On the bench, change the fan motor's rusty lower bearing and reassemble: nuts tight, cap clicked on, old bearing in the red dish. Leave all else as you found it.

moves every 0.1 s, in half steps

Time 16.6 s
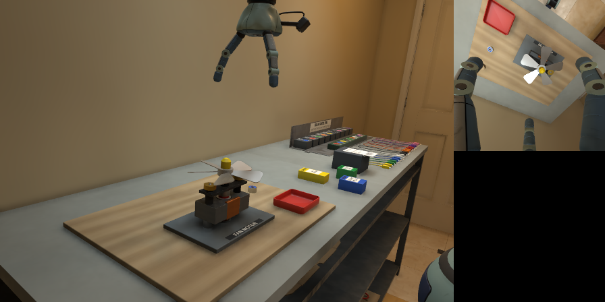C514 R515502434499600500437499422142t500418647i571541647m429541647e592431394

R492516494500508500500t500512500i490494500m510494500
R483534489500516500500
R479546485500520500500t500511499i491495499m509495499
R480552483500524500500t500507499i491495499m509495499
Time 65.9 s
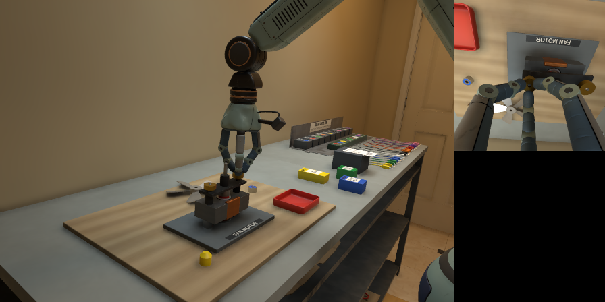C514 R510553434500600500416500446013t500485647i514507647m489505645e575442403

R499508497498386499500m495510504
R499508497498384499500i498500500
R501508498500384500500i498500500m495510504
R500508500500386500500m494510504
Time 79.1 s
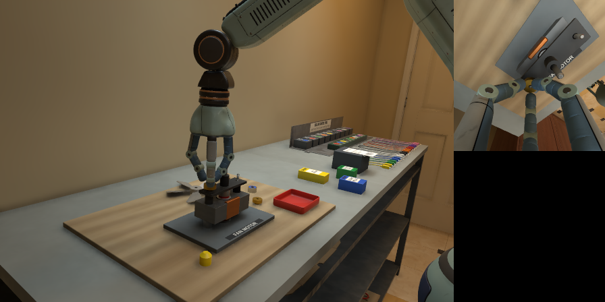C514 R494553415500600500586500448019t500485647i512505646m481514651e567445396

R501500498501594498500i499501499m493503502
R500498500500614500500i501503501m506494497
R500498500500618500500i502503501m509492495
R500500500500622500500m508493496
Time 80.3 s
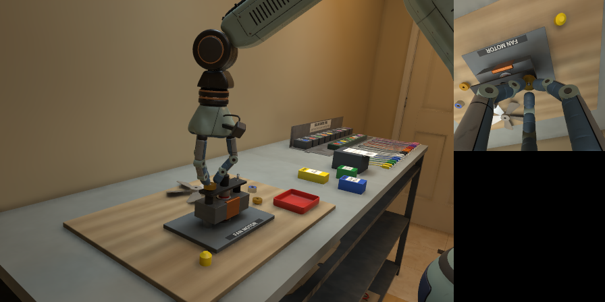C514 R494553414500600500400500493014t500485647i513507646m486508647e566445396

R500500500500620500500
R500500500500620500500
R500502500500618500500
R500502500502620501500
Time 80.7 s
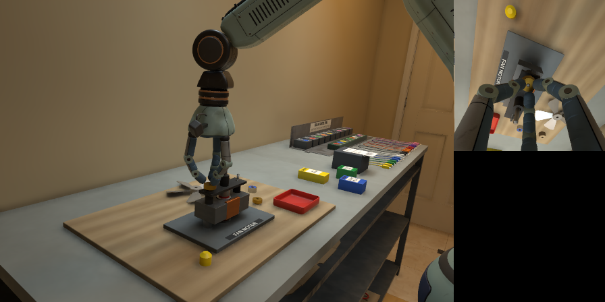C514 R494553414500600500431500573014t500485647i513507646m486508647e566445396

R500500500502622501500
R500500500500618500500
R500500500500618500500
R500500500500622500500
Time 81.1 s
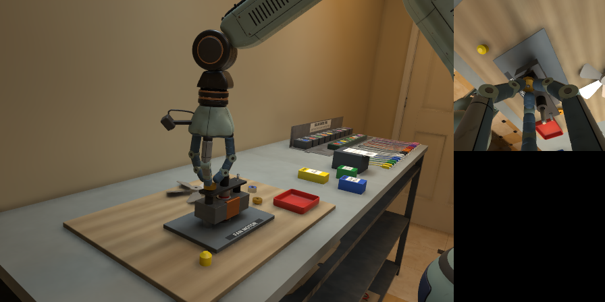C514 R494553415500600500526500597014t500485647i513507646m486508647e566445396

R500500500502620501500
R500500500502618501500
R501500498499620502500
R500500500499620502500
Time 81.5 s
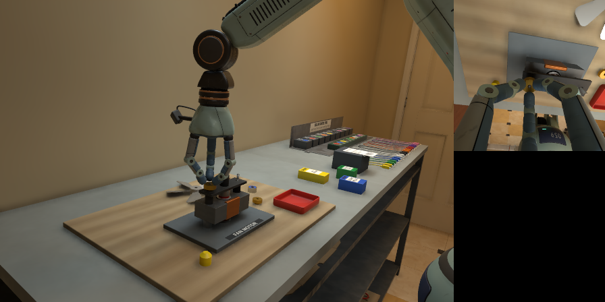C514 R494553414500600500586501551014t500485647i513507646m486508647e567445396

R500502500500614500500
R500506500501572498500
R500512500500518500500
R500510500500454500500
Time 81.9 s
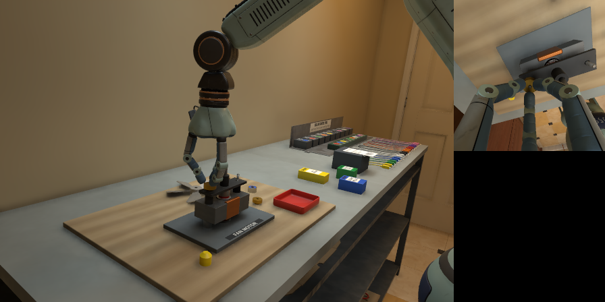C514 R494553414499600500600501501014t500485647i513507646m487508646e566445396

R500510500500404500500
R499510502500380500500i501500501
R499510502500378500500
R499510502500378500500m501502501
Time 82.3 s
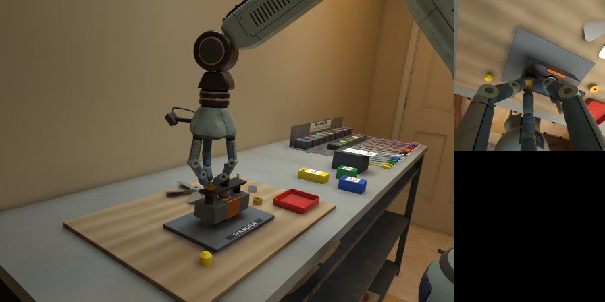C514 R495553414500600500563501578013t500485647i512507646m486505646e566445396

R497510501500376500500i502501502
R497510501500376500500i503501502m501503502
R499510502500378500500m501504502
R499510502500378500500i504502502
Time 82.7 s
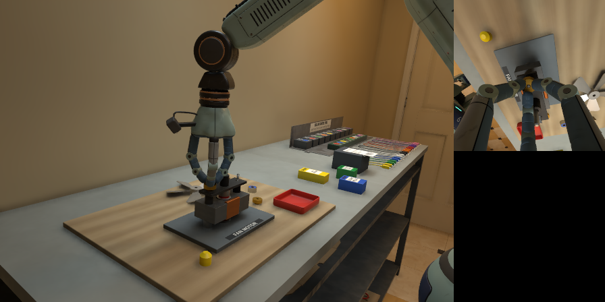C514 R495553414499600500479500598012t500485647i512506646m487504646e566445396

R497510501500378500500m501506502
R497510501498374499500i503504502
R497510501499378497500m501507502
R499510502501376498500i504505502m500508502
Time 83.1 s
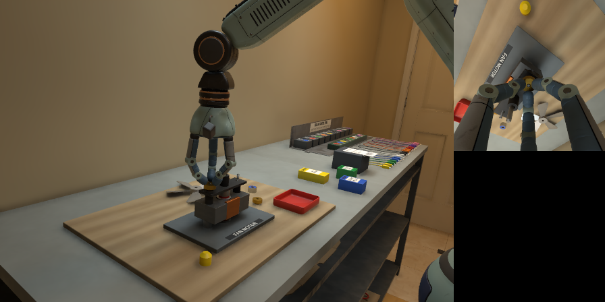C514 R495553414500600500410500544012t500485647i512506646m488505646e566445396

R498510499500378500500
R498510499498378499500m499509502
R497510501499378497500i503505503
R497510501501378498500m498509503
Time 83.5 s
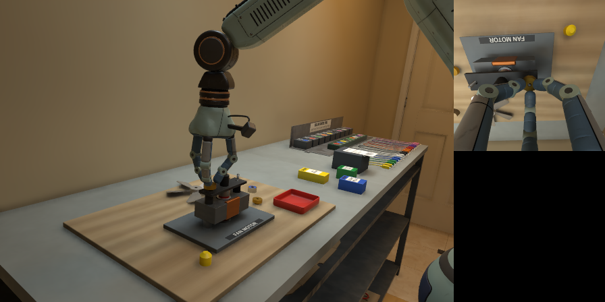C514 R494553415500600500410500457013t500485647i513508646m490509646e566445396

R498510499500378500500m496507503
R500510500500378500500m498499500
R502510501501378498500i505503503m499495498
R501510503501378498500m500494498
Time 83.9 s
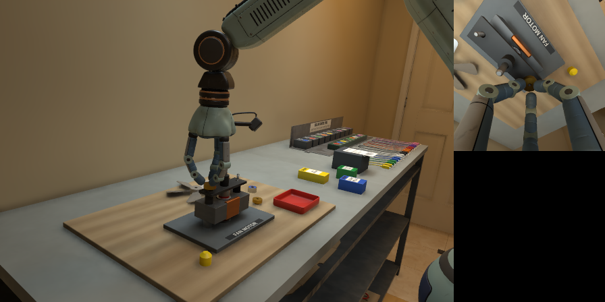C514 R494553414499600500466499406016t500485647i511510646m487511648e566445396

R499510502501376498500i506501503
R499510502500378500500
R499510502500378500500
R499510502500376500500i507499504
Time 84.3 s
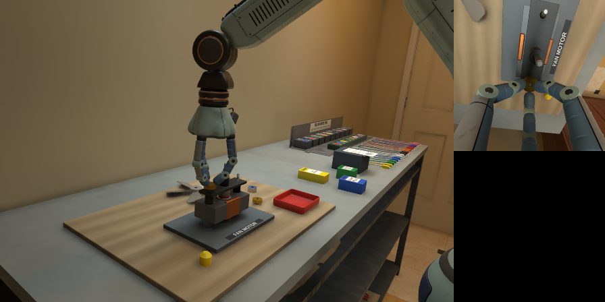C514 R494553414500600500561500421015t500485647i511511646m486508647e566445396

R499510502500384500500
R499510502499426502500i508498504
R499510502499470502500
Ri510497503
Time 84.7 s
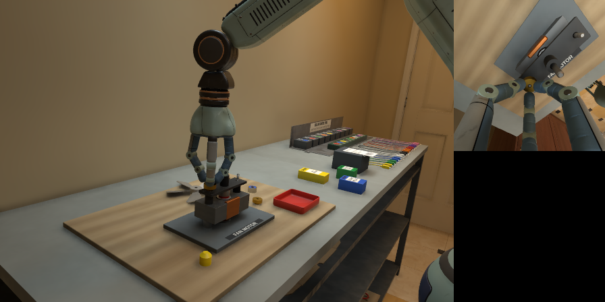C514 R495553414500600500589500454014t500485647i510510646m486508647e566445396

hold
Ri511496503
Ri511497504
hold
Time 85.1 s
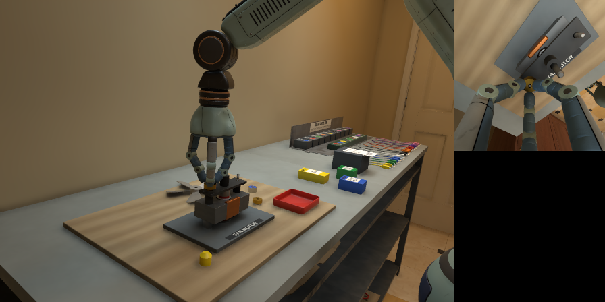C514 R495553414500600500589500454014t500485647i511508646m486508647e566445396

Ri511498504
Ri512498504
R498508504
R498502504
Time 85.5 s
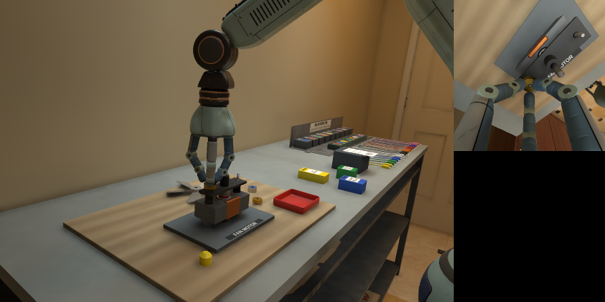C514 R495553414500600500589500454014t500485647i512506647m486508647e566445396

R499498502500530500500
R499498502502578501500i510500503
R500498500502608501500i498502499
R500500500500616500500i492502497
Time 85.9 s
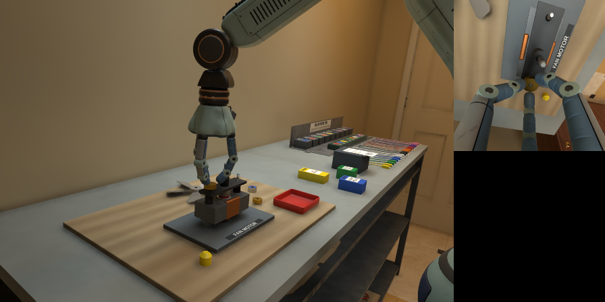C514 R494552414500600500548500412019t500485647i520506649m486508647e567445396

R500500500500622500500i491502497
R500500500500620500500
R500500500500618500500
R500500500500622500500
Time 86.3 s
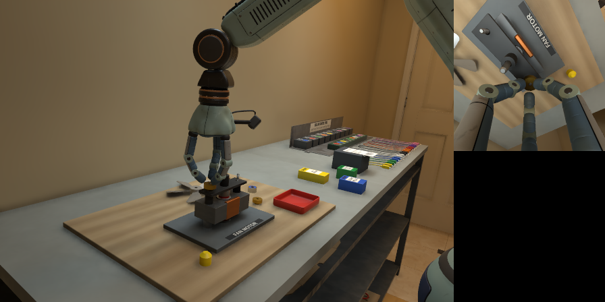C514 R494552414500600500472500404015t500485647i514508647m486508647e567445396

R500500500500620500500
R500500500500620500500
R500502500500620500500
R500502500500618500500
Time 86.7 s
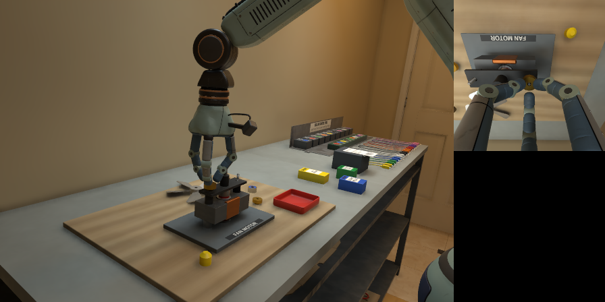C514 R494553414500600500404500473015t500485647i513508647m486508647e567445396

R500500500500620500500
R500500500502620501500
R500500500502618501500
R500500500500620500500
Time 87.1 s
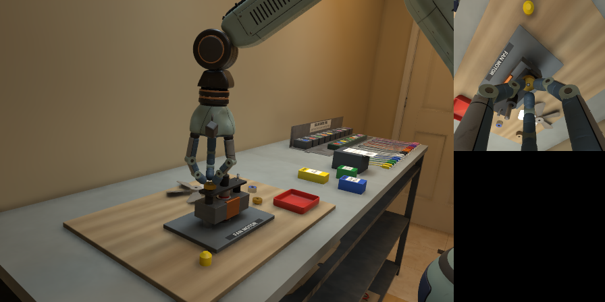C514 R494553414500600500418500558015t500485647i513508647m486508647e567445396

R500500500500620500500
R500502500500622500500
R500502500499622502500
R500500500499618502500
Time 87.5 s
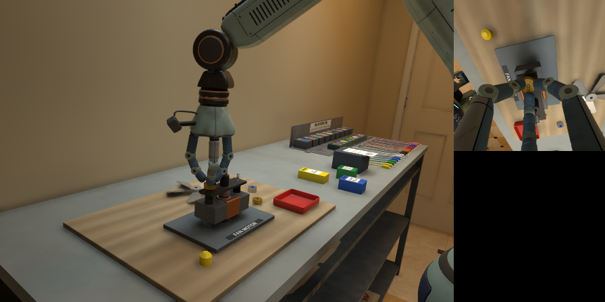C514 R494553414500600500484500599015t500485647i513508647m486508647e567445396

R500500500500618500500
R500500500500620500500
R500500500502620501500
R500500500500622500500
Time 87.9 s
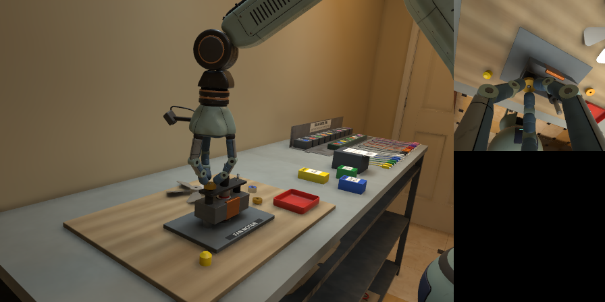C514 R494553415499600500574501567015t500485647i513508647m486508647e567445396

R500500500500620500500
R500500500500620500500
R500504500500588500500
R500510500500542500500
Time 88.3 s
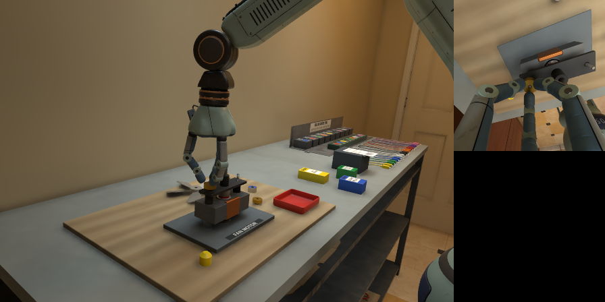C514 R494553415499600500600501503015t500485647i513508647m487508647e567445396

R500512500500480500500
R500510500501420498500
R499510502501388498500
R499508502500380500500m500502502
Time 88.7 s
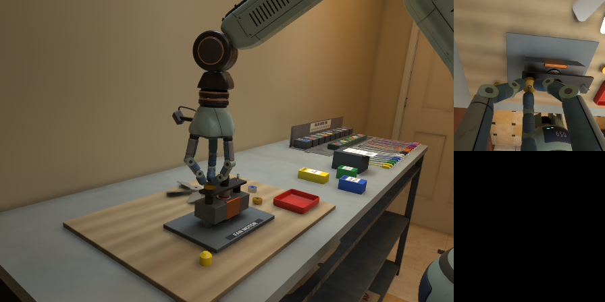C514 R495553414500600500584500554014t500485647i513508647m487506645e566445396

R499508502500378500500
R499508502500376500500
R497508501500376500500m500504503
R497508501500376500500
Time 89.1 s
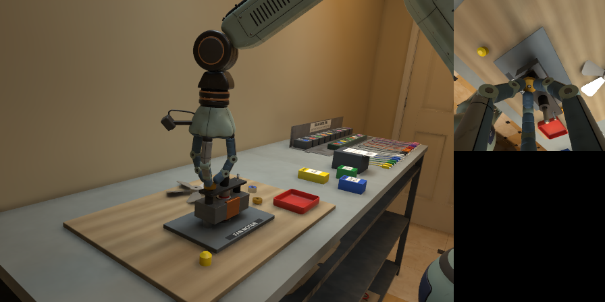C514 R495553414500600500509500600013t500485647i513508647m487505646e566445396

R497510501500378500500m499505503
R497510501500378500500m499506502
R497510501498376499500m499507503
R497510501498378499500m498508503
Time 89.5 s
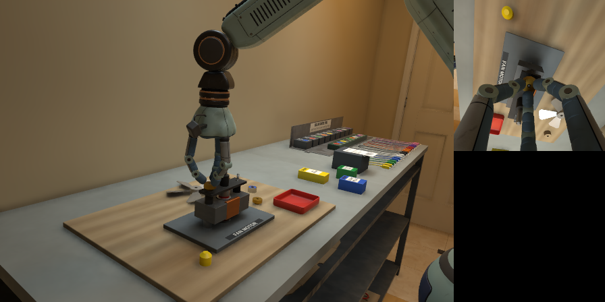C514 R495553414500600500429500570012t500485647i513508647m488504646e566445396

R497510501498376499500
R497510501498376499500m497509503
R497510501498378499500m497510503
R498508499498378499500m496510504
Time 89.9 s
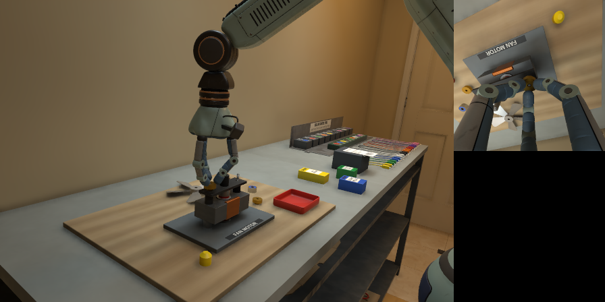C514 R495553414500600500401500488012t500485647i513508647m489505645e566445396

R498508499500378500500m495511504
R498508499500376500500m495511504
R498508499498376499500m494511504
R498510499499376497500i499499500m494511504
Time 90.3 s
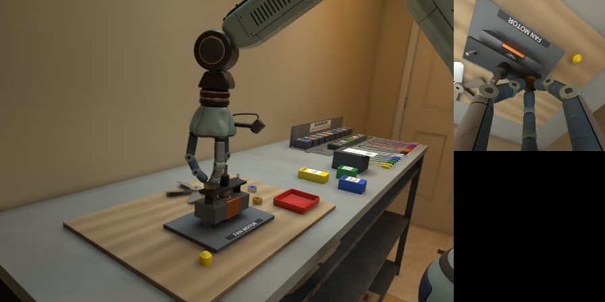C514 R495553415499600500447499415013t500485647i514509647m490506646e567445396

R498510499501378498500m493512505
R498510499500376500500i499498499m492511504
R498510499500376500500m492511504
R500510500501376498500i498497499m491511505
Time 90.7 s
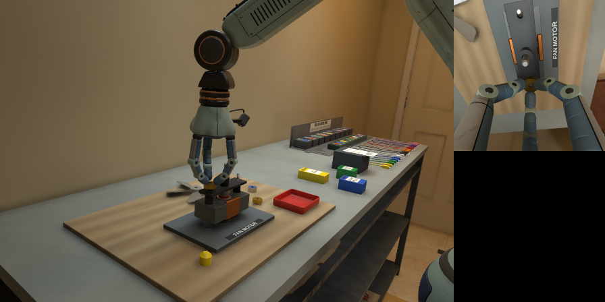C514 R494553415499600500534500406014t500485647i514510647m489508646e567445396

R500510500501376498500i498496499
R501510498499378497500m491509505
R501510498499408497500m491509505
R501510498500454500500i497497499m491509505
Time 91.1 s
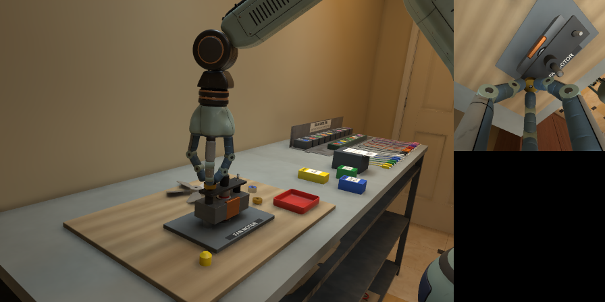C514 R494553414500600500588500453015t500485647i514508647m488509646e566445396

Rm490509505
Rm490508505
Ri497497498
R501508498
R501502498m490508505
R500498500501530498500i497497498
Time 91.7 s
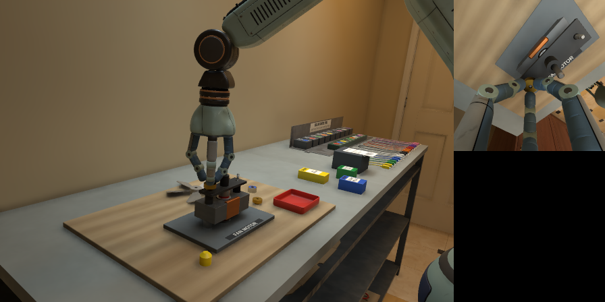C514 R494553415499600500589501454015t500485647i513507647m487509647e567445396

R501498498501578498500m490507504
R500498500500608500500i501501501m502497499
R500498500500620500500i502502501m507493496
R500500500500620500500m508493496
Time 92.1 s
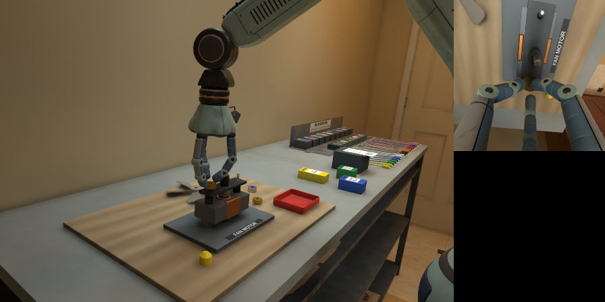C514 R494552414500600500549500413019t500485647i512505646m480514650e567445396

R500502500500622500500m505495497
R500500500500620500500
R500500500500620500500i500501500
R500500500500620500500
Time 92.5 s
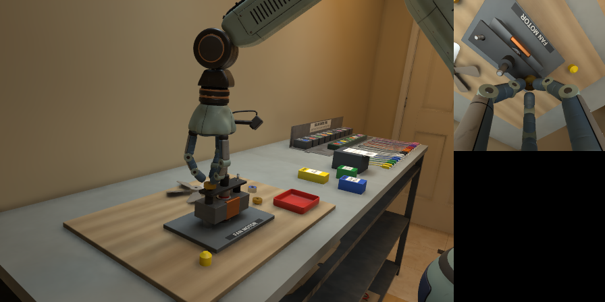C514 R494552414500600500451499413014t500485647i513507646m486508647e567445396

R500502500500620500500
R500500500500618500500
R500500500500620500500
R500500500500618500500
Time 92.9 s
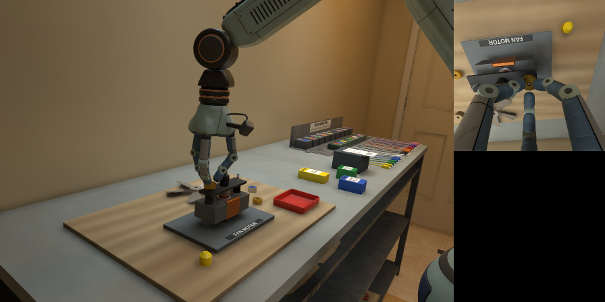C514 R494552415500600500401500485014t500485647i513508646m487508647e567445396

R500502500500618500500
R500500500500618500500
R500500500500618500500
R500500500500620500500
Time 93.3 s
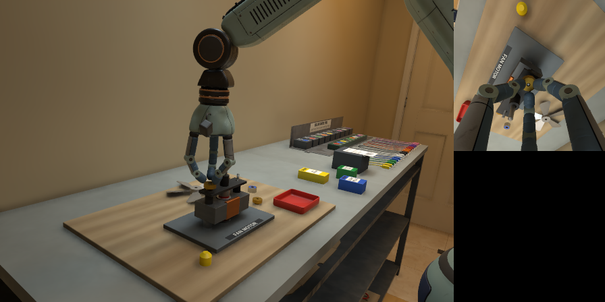C514 R494552414500600500426500567014t500485647i513508646m487508647e567445396

R500500500500620500500
R500500500500618500500
R500500500502620501500
R500502500502620501500
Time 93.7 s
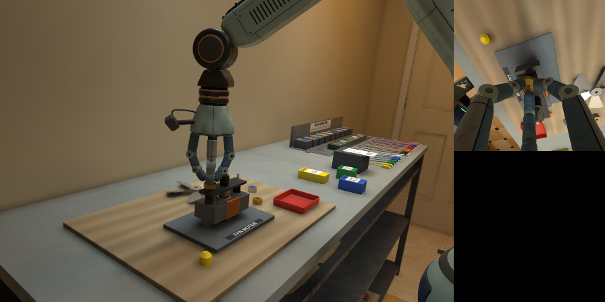C514 R494552415500600500505500600014t500485647i513508646m487508647e567445396

R500500500500622500500
R500500500500622500500
R500500500500620500500
R500502500500620500500
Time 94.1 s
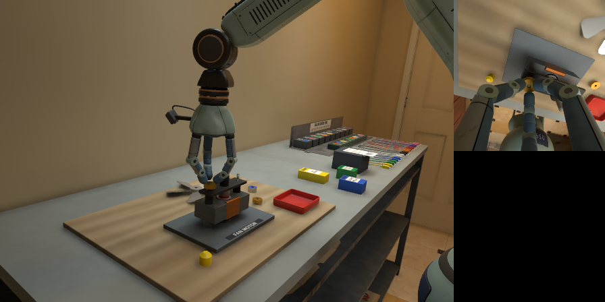C514 R494552415500600500575500566014t500485647i513508646m487508647e567445396

R500502500502620501500
R500504500502590501500
R500508500500538500500
R500510500500480500500
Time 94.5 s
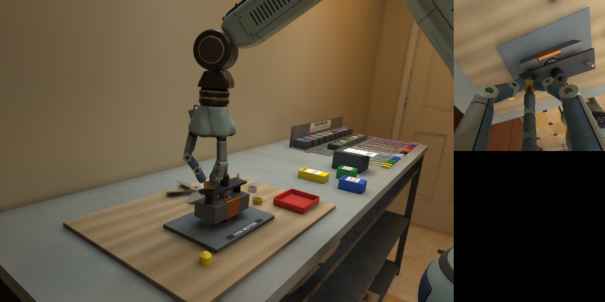C514 R495553414500600500600500499014t500485647i513508646m488508646e567445396

R498510499500422500500
R499510502500388500500
R499508502500378500500m499502502
R499508502500376500500
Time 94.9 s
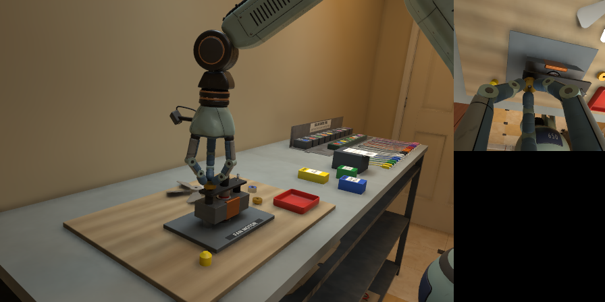C514 R495553414500600500578501563014t500485647i513508646m487505645e566445396

R499508502500374500500
R499508502500376500500m500504503
R499508502500376500500
R497508501500376500500m499505503
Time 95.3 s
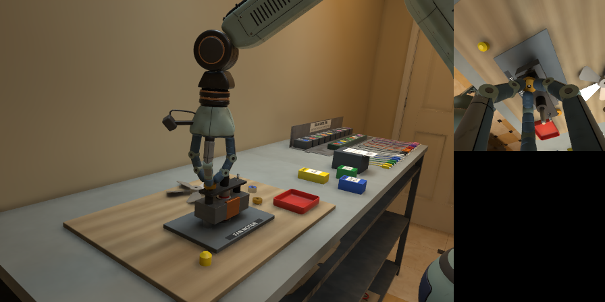C514 R495553414500600500499500600013t500485647i513508646m488504646e567445396

R497510501500376500500m499506503
R497510501500376500500m498507503
R497510501498378499500m498508503
R497508501498376499500m497509503
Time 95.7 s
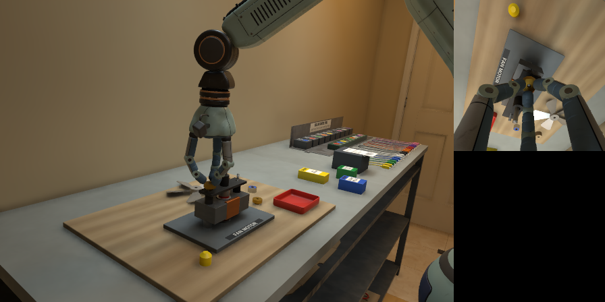C514 R495553414500600500420500561012t500485647i513508646m488504645e566445396

R497510501500378500500m497510504
R497508501500376500500
R498508499498378499500m495511504
R497508501498376499500m495511504
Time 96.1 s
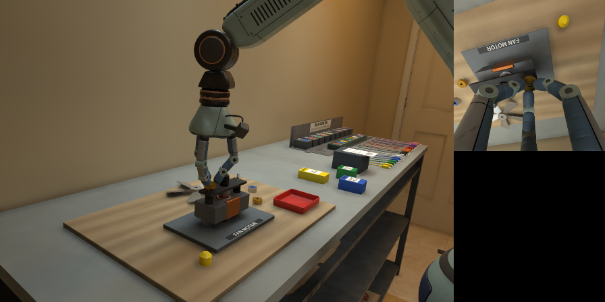C514 R495553415499600500403499476012t500485647i513508647m490505645e567445396

R498508499500378500500m494512504
R498508499500378500500i499499500m493512505
R498508499501376498500m492512505
R498510499501378498500m492512505
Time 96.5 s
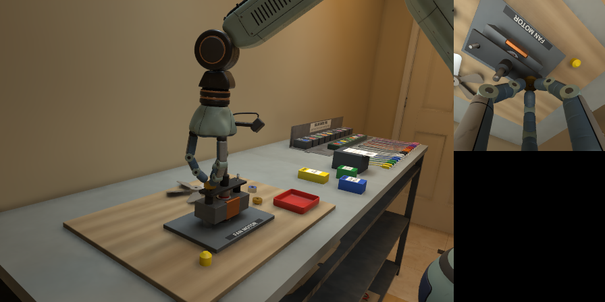C514 R495553415499600500458500409013t500485647i514509647m490507646e567445396

R498510499499376497500i498497500m491511505
R498510499499378497500m490511505
R498510499500376500500i498497499m490511505
R501510498500376500500i498496499m490510505
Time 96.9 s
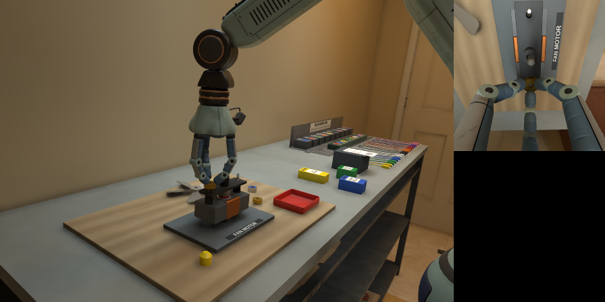C514 R494553415499600500545500411014t500485647i514509648m489508646e567445396

R501510498501378498500m489510505
R501510498501406498500i498496499
R500512500500456500500i498497498m489509505
Ri497497498
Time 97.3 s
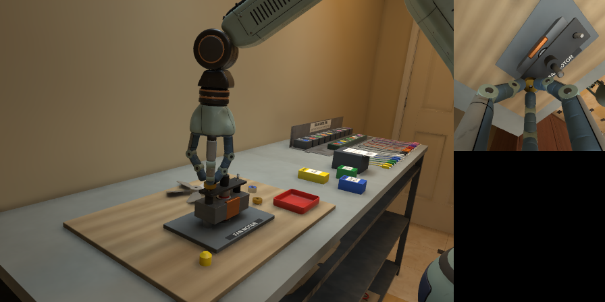C514 R494553415499600500588501453014t500485647i514508648m488509646e567445396

R501512498
Ri497497498m489508505
R501508498
R501502498m489507505
R501500498501528498500i497498498
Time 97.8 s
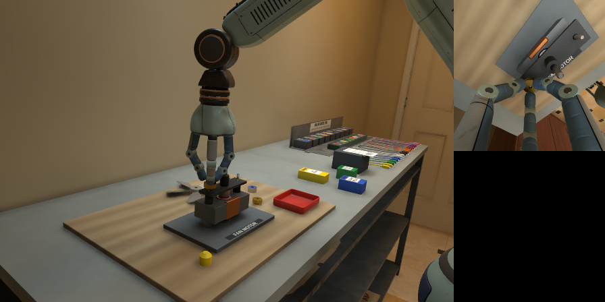C514 R494552415499600500589501454014t500485647i513507647m487509647e567445396

R499500497501572498500i499500500
R500498500500600500500i501502501m503496498
R500498500500610500500m508493496
R500498500500612500500m508493496
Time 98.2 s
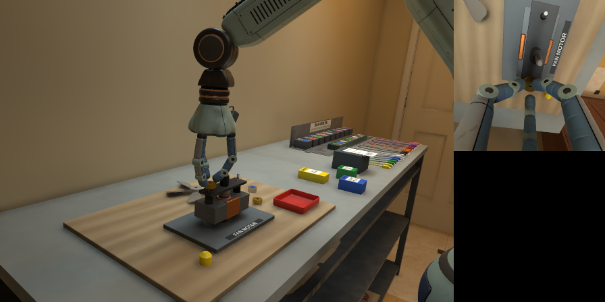C514 R494552414500600500543500410018t500485647i512506646m482511649e567445396

R500500500500614500500
R500500500500612500500m503498499
R500500500500612500500i501501500
R500500500500610500500
